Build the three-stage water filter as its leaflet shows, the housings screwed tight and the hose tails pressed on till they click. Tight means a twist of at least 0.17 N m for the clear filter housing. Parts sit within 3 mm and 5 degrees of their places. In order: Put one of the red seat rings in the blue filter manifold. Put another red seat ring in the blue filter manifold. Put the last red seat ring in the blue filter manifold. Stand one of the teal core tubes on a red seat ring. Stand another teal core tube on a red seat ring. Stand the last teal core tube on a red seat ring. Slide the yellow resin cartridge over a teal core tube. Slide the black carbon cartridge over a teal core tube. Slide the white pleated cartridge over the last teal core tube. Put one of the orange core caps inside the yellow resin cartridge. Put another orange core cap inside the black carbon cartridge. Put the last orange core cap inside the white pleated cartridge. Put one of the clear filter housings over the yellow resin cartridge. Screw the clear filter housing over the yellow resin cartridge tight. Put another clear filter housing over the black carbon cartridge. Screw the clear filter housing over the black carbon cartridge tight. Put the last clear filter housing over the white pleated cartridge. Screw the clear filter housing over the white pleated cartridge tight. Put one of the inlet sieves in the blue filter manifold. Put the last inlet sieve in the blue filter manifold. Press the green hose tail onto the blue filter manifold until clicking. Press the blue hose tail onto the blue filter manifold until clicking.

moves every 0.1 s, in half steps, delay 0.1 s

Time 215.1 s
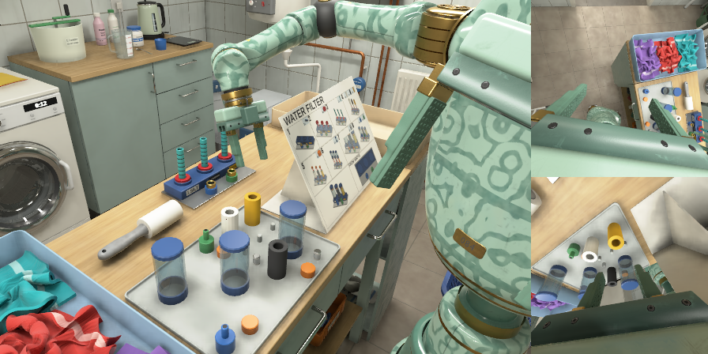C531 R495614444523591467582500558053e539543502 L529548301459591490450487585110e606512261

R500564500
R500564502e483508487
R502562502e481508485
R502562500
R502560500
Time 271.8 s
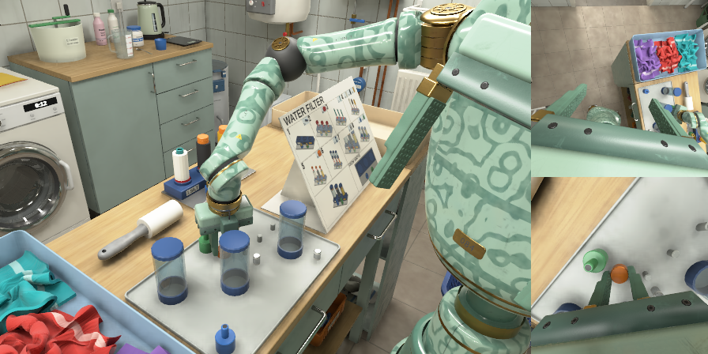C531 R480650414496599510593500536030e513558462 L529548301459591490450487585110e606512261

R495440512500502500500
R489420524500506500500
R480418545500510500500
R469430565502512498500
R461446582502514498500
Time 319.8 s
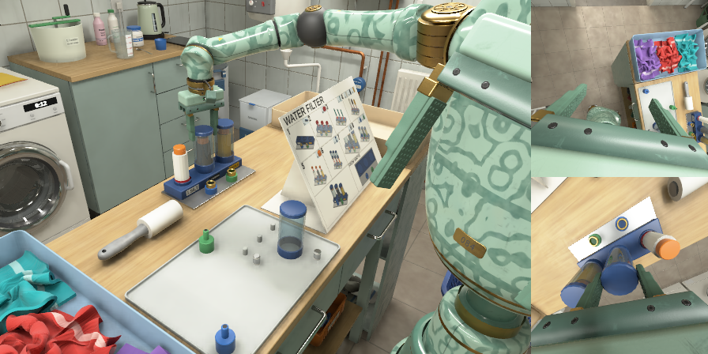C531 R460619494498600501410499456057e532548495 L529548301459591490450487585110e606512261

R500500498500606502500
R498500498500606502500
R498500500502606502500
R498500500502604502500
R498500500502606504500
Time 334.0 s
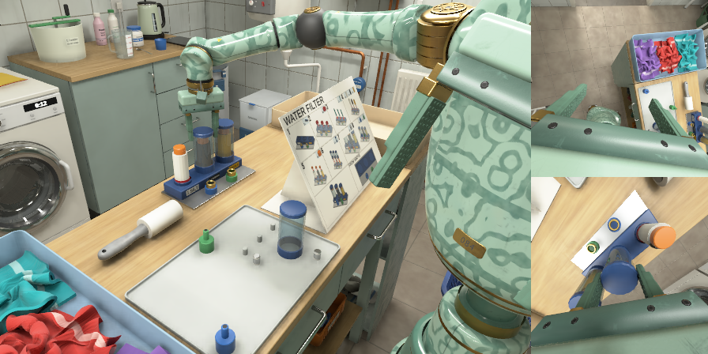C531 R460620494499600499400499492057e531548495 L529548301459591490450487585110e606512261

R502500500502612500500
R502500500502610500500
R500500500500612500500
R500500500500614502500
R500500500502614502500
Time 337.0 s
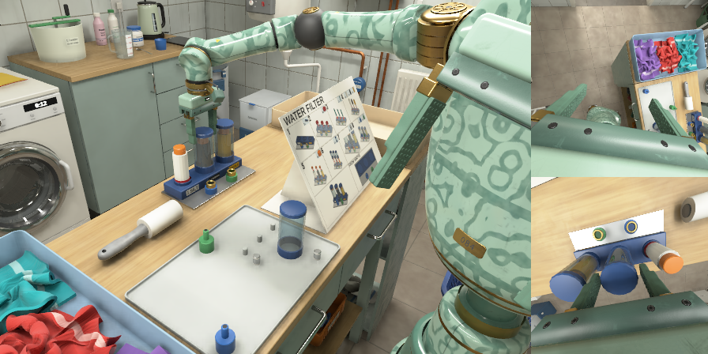C531 R460621494500600500466500406068e531548494 L529548301459591490450487585110e606511261

R502498500500390498500
R500498500498390498500
R500498500498392498500
R500498502500392498500
R500500500500392500500
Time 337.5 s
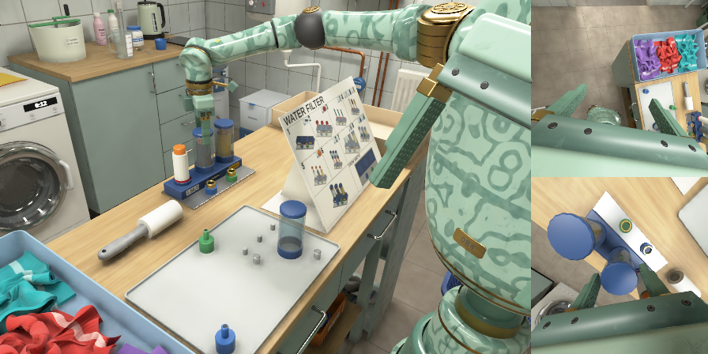C531 R461621494500600500551500414068e531548494 L529548301459591490450487585110e606511261

R500500500498390498500
R502498500500392498500
R500498500500392498500
R500498502500392498500
R500500500498390498500
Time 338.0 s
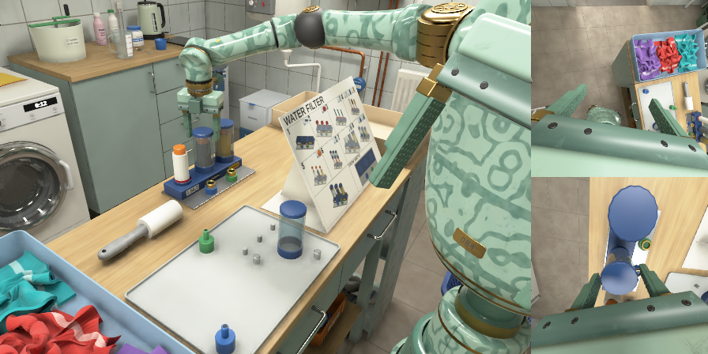C531 R460620494500600500600500505068e530547494 L529548301459591490450487585110e606511261

R502500500498392498500e500494500
R502500500500392498500
R500498500500398498500
R500498500500434498500
R502498500500476500500
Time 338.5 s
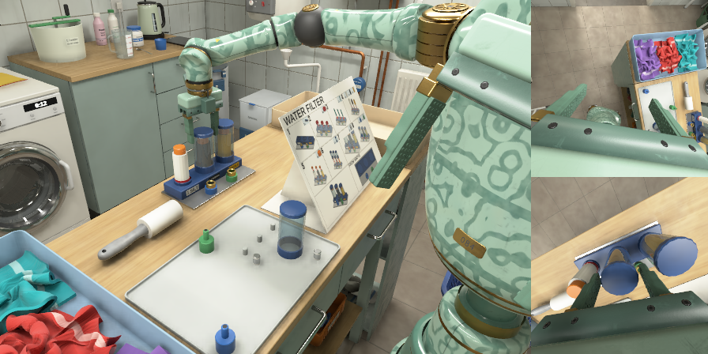C531 R460621494500600500561500579068e530547494 L529548301459591490450487585110e606511261

hold
R502500502500500500484
R500500500
hold
hold
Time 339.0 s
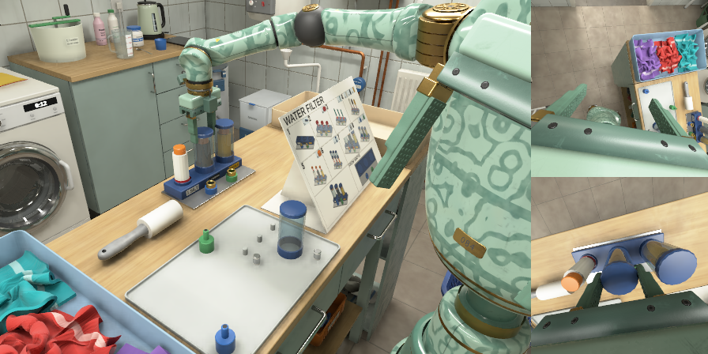C531 R461621494500600500560500580057e530547494 L529548301459591490450487585110e606511261

R500498500500508500500
R500500500500546500493
R500500500500588502504
R500500500500610502500
R500500500500612502500
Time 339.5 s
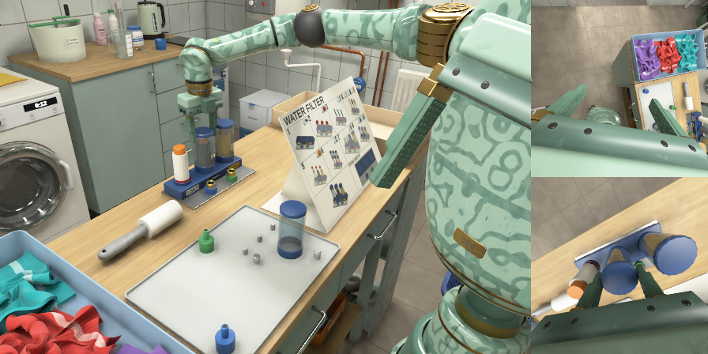C531 R461621494500600500587500549057e530547494 L529548301459591490450487585110e606511261

R500500500502612504500
R500500500502612504500
R500500500502614504500
R500500500502612504500e500496502
R500500500502612504500
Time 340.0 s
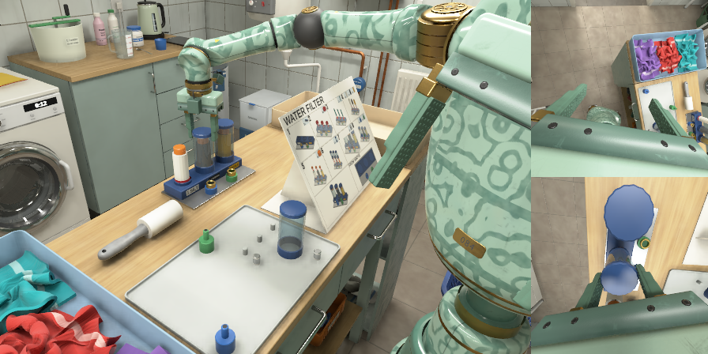C531 R461621494501600499588498452057e530548493 L529548301459591490450487585110e606512261

R500500500504614504500
R500500500504614504500
R500500502504614504500
R500500502506612504500
R500500502506614504500
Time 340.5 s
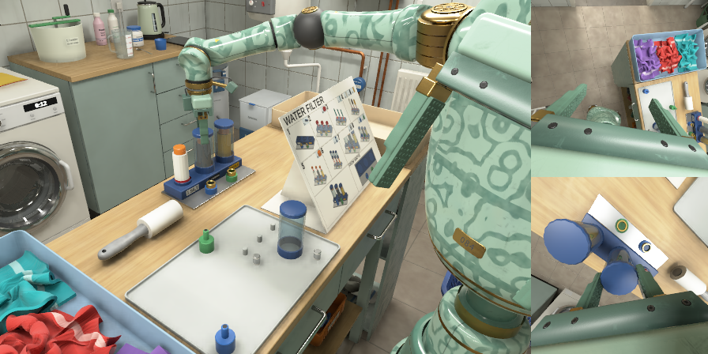C531 R460621494500600498495498400057e530548494 L529548301459591490450487585110e606512261

R500500500506614502500
R502500500506612500500
R502502500504612500500
R502502500504614500500
R502502500504614498500
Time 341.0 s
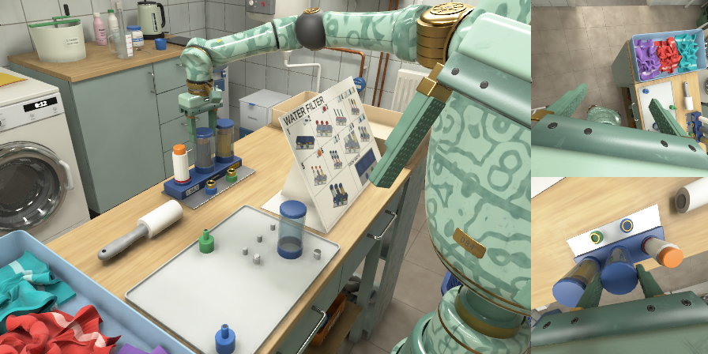C531 R460621494498600499412498453057e531549495 L529548301459591490450487585110e606512261

R502502500502612498500
R502502500502614498500
R502502500502616500500e494494496
R502502500502614500500
R500502500500610500500
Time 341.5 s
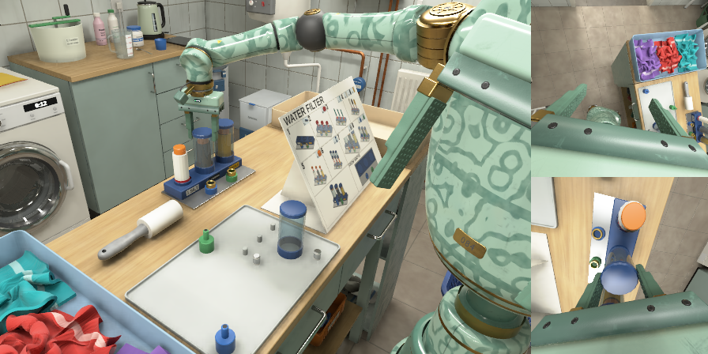C531 R460621494499600500409499542057e531548494 L529548301459591490450487585110e606511261

R500502500500594500500
R500502500500576502500
R500502500502558502500
R500502500502542502500
R500502500502524500500
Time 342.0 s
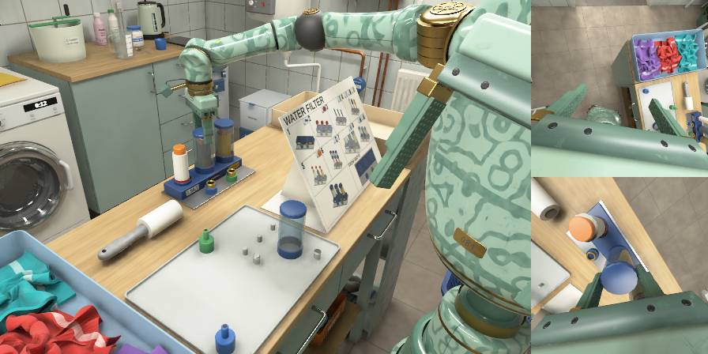C531 R460621494500600499458501591057e531549494 L529548301459591490450487585110e606511261

hold
hold
R502502500500504502510
R502502500500504502509
hold
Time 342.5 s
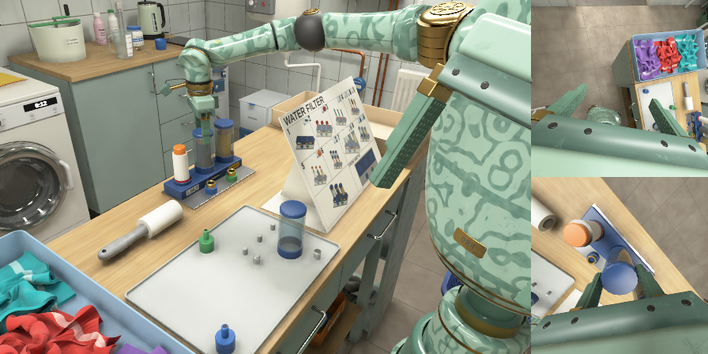C531 R461621494500600500463500593067e531549494 L529548301459591490450487585110e606511261

R500498500
R500496500
R500482500
R500462500
R502432496500498500500
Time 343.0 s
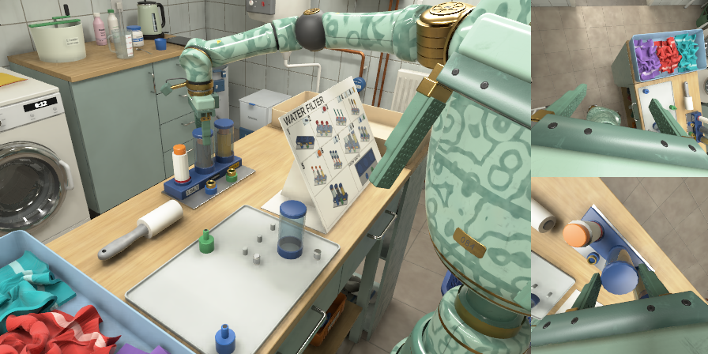C531 R461619494499600500464500593066e532548495 L529548301459591490450487585110e606511261

R508408490500494500500
R517398477500484498500
R526406463500474498504
R536426450500466498500
R542450444498462498500
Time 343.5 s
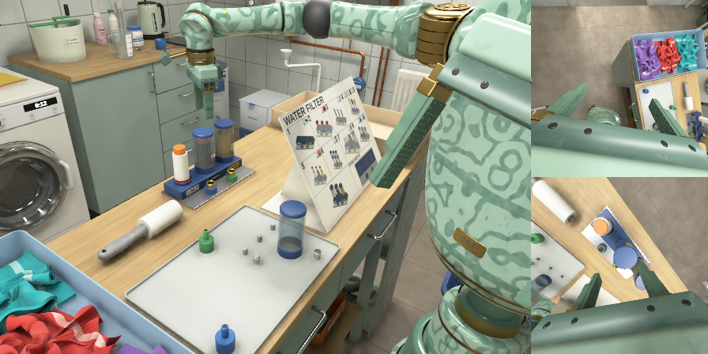C531 R465596489499600500452499588070e537541500 L529548301459591490450487585110e606511261

R544468442498460498500
R543480440498460498500
R544486442500462498500
R544490442500460498500
R544490442498460498500
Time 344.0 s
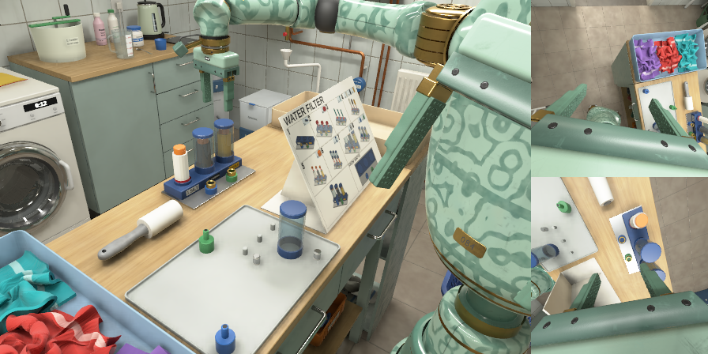C531 R476589474499600501425499566070e542540504 L529548301459591490450487585110e606511261

R543490440498460498500
R544490442498460498500
R544490442498460498500
R542490442498460500500
R542490442500462500500
